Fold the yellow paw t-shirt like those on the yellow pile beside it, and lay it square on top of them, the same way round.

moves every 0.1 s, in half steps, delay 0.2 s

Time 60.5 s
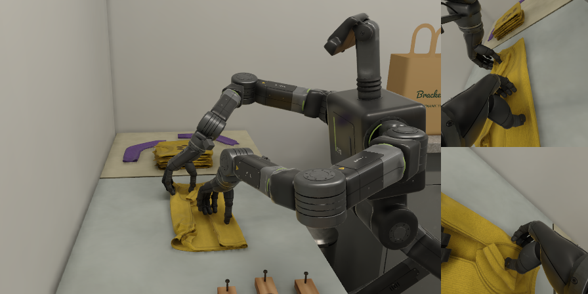C518 R474642568505600501401505488040t515519624i521575625m504575625r487575622l472577609e524575643 L503645534500600500553500415056t515489624i520418625m503418625r487417622l473415609e551590443

R538498501
R538500501
R534498502
R534498502 Lr499500501
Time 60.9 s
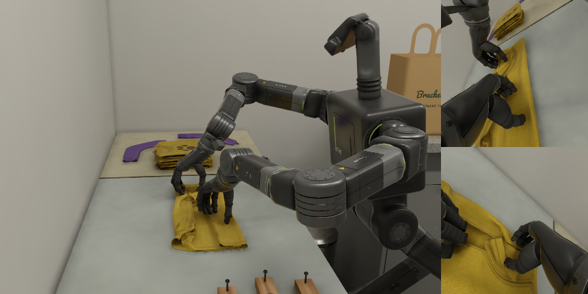C518 R481642568505600501401505488040t515519624i521575625m504575625r487575622l472577609e525575646 L503645534500600500553500415056t515489624i521417625m504417625r488417621l473415609e551590443

R531498502 Li499500500
R530498501e503494506 Li499500500
R527498501i500499500e503492506
R523498502
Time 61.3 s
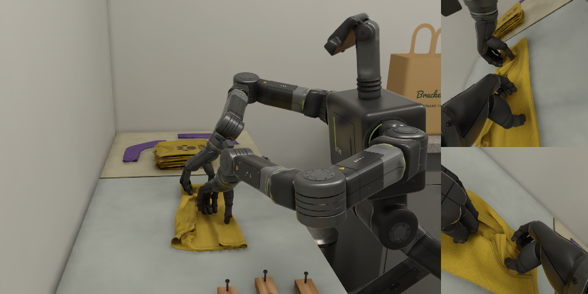C518 R487642568505600501401505488040t515519624i521575625m504575625r487575622l472577609e526576647 L503645534500600500553500415056t515489624i521417625m504417626r487417622l473415609e551590443

R520498502 Li501500500m499500500
hold
R506498500
hold
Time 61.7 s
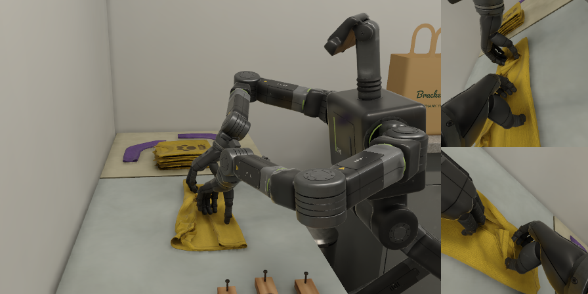C518 R492642569505600501401505488040t515519624i521574625m504575625r487575622l472577609e527575648 L503645534500600500553500415056t515489624i521418625m504418626r487417622l473415609e551590443

Lt499500500
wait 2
Lm500499500
hold
R500496500i500501500
R500486500500498500500 Lt501500500
R500474500499494501500t500499500m500501500l500501500
R497464503500490503500 Li500499500
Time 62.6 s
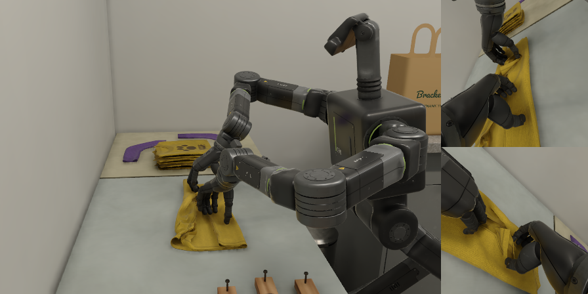C518 R492642569505600501401506488040t515519624i521574625m504575625r487575622l472577609e527575648 L503645534500600500553500415056t515489624i521418625m504418625r487417622l473415609e551590443

R497460506500488503500
R495458509499486504500 Lm501500500
R492458511499486504500
R489458517499484504500
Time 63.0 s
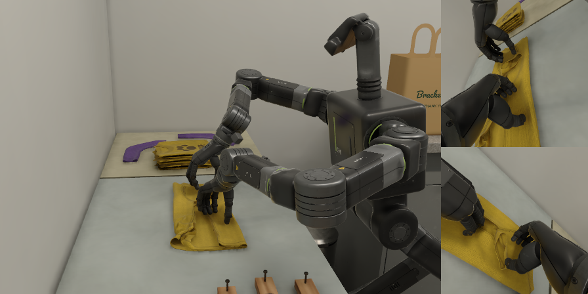C518 R491636569504600501402504482042t515518624i521575625m504575625r487575622l472578609e528572650 L503645534500600500553500415056t515489624i521418625m504417625r487417622l473415609e551590443

R486460523500484503500e522486526
R485464527500486503500e523486528 Li499500500
R485470527499486501500e523490528 Lm499500500
R486476526499488501500
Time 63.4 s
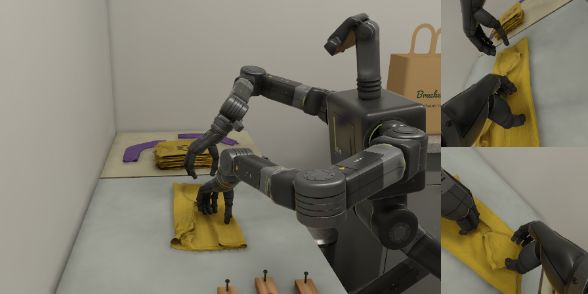C518 R489628572501600500404501472042t514518624i521575625m504576625r487575622l472578609e532570656 L503645534500600500553500415056t515489624i521418625m505418625r487417622l473415609e551590443

R488480521499492501500
R493488513500496503500 Lm500500501
R499494504 Lt500499500
Li501500500
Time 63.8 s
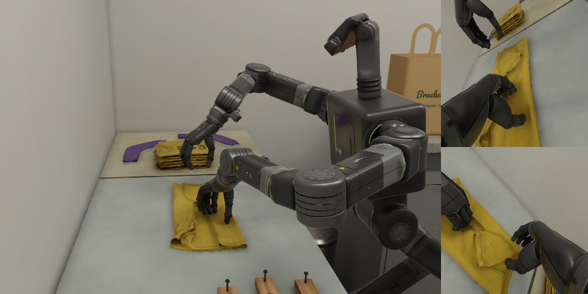C518 R486624577500600500406500465042t514518624i521575625m504576625r487575622l472578609e537568661 L503645534500600500553500415056t515489624i520418625m504418625r487417622l473415609e551590443

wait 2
Li500499500m500499500
R504498498500498500500i500501500r500501500 L501498499t500498500i500501500m500501500r500503500l500503500
R506500494500492500500 L501490499t500499500r500501500l500501500
R508502491500486500500l500501500 L500478497r500503500l500502500
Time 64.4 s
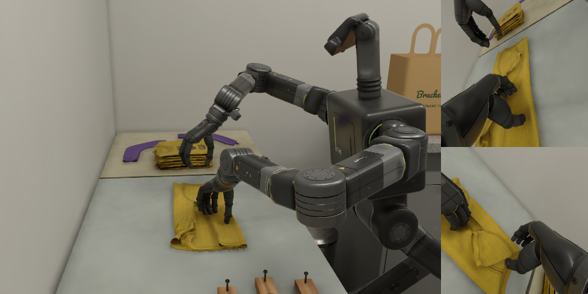C518 R485623578500600500407500464042t514518624i521575625m504576625r487575622l472578609e537568661 L503645534500600500553500415056t515488624i521418625m504418626r487417622l473415609e551590443

R511504488501482499500 L500468494499498501500t500492500i500504500m500502500r500505500l500505500
R512506484501480499500t501499500i500501500m500501500r500501500 L497464492t501484498i500508499m500504499
R514506480500476500500 L497468489t501478496i500512499m500507499r500504500l500504500
R515508478499474499500t500499500l500501500 L493474485500498500500t500502500i500499500m500501500r500499500l500499500
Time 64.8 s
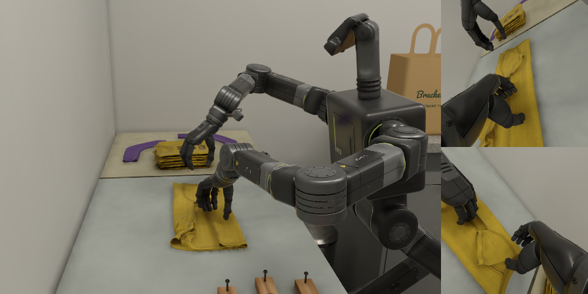C518 R487624576500600500411500454042t515518624i521576625m504576625r487576622l472578609e537569662 L502641533500600500553500415048t515484624i521421625m504420626r487422622l473420609e551588443

R516508477499472499500t500499500 L487480476500494500500t499511502l500498500
R516510474500468500500m500501500 L479484466501490501500t499512502i500496500m500499500r500499500l500499500
R518510470500466500500 L471488455501488501500i500500501m500501500
R519510466500466500500t500499500i500501500r500501500l500501500e487504485 L462490444499488501500t500499500i500502500m500503500r500502500l500502500
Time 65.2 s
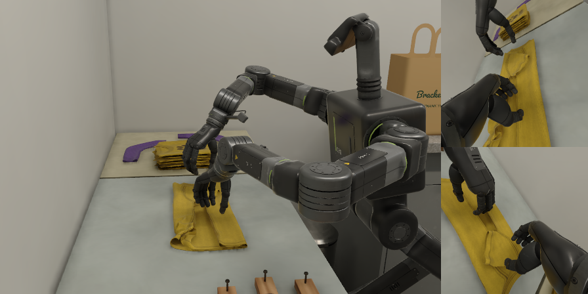C518 R490626572501600500421501439044t515517624i521576625m504576625r487577622l472579609e536571661 L500636529500600500555500417043t515481624i521423625m504422625r487422622l473420609e552586442

R520508461499464501500e485500481 L455492434499488501500t500493499m500501500
R520508459499464501500t500499500i500501500m500501500r500501500 L449492429499486501500t500498500i500503500m500502500r500503500l500502500
R520512459500462500500t500499500 L449492429501486501500t500497500i500502500m500501500l500502500
R522514457500462500500t500499500i500501500r500501500l500501500 L453494436501486501500t501492499i500506500m500503500r500503500l500503500e507496493
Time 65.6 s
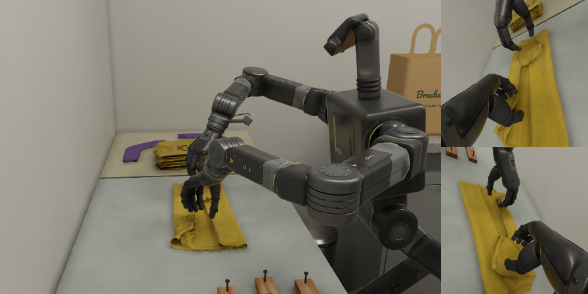C518 R493628565500600500439500421046t515517624i521577625m504577625r487578622l472580609e534571659 L492635518499600500562500422039t515479624i521425625m504424625r487424622l473422609e555586438

R520514459500464500500 L462496447500488500500t500501500i500501500m500500501
R520514456500466500500t500499500i500501500m500501500r501501500 L468498458499488501500t500495499i500504499m500502499r500503500l500503500
R522518451500470500500 L477502469499490501500t499503501i500501500m500503500
R524520449500472500500t500499500i500501500r500501500l501501500 L481510476499490501500t500498500i500502500m500502500r500502500l500502500
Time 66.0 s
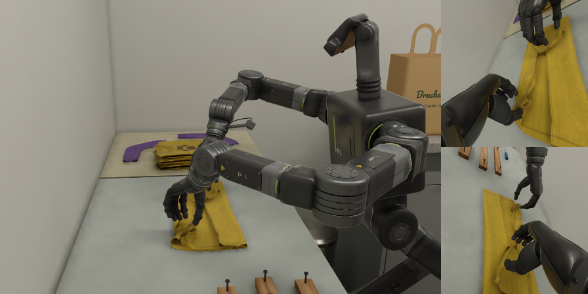C518 R497631556500600501461501408047t515516624i521578625m504578625r487578622l472581609e530574653 L482634506499600500569501428034t515476624i521429625m504426626r487427622l472425609e557585436

R523522453499474499500e478512459 L487514482500492500500t501491499i500504500m500502500
R518522464497478500500e484514468 L490516487500494500500t500499500i500499500m500501500r500501500l500501500
R511522480499484501500 L496514493500496500500t500496500i500502500m500502500l500501500
R507522493500490500500 L500512500499496501500t499505501i500499500
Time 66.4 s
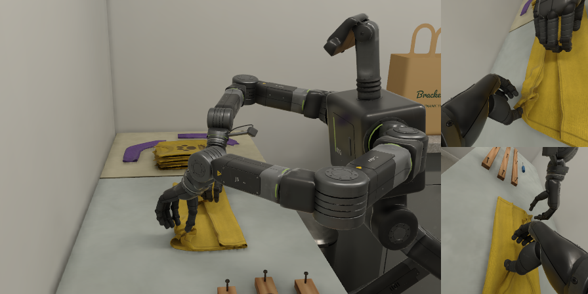C518 R501636546501600501479501402049t515515624i521579625m504579625r487579622l473582609e525577645 L478636501499600500574501432026t516471623i521432625m504429625r487429622l472427609e558586436

R503520500500496500500 L501508501
R501520501 L501506501
R501516501 L501504501
R501514501 L501502501
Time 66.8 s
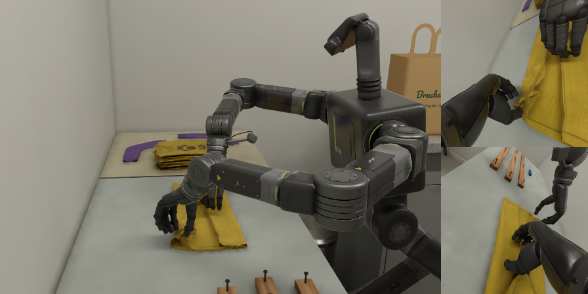C518 R502640545500600501486501401049t515515624i521579625m504579625r487579622l473582609e524580643 L478639500498600499575501434029t515474624i521431625m504430625r487430622l472428609e558587436

R501508501
hold
hold
hold
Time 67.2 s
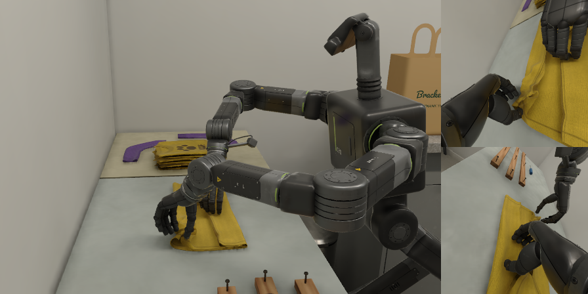C518 R502643545500600501485501401049t515515624i521579625m504579625r487579622l473582609e523581643 L478640500498600499575501434029t515475624i521431625m504430625r487430622l472428609e558588436

R501502501
R501508501
R503512503
R503508503
R501504501
R501502501
